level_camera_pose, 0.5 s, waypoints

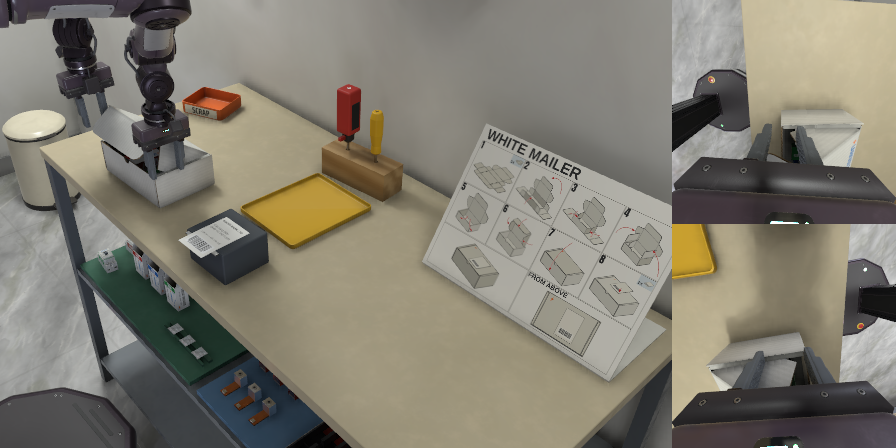R -364 794 1330, -3 100 5, -77 1 -63, 56. L -554 755 1486, 5 100 -2, 78 -3 63, 34. Base. Camera 886, 1 58 82, 100 -1 0
R409698583497600505423501437056 L361689622505600498578497563034 B500500500

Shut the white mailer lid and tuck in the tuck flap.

R409700582497600504422500437056 L375671613515598510577482561056
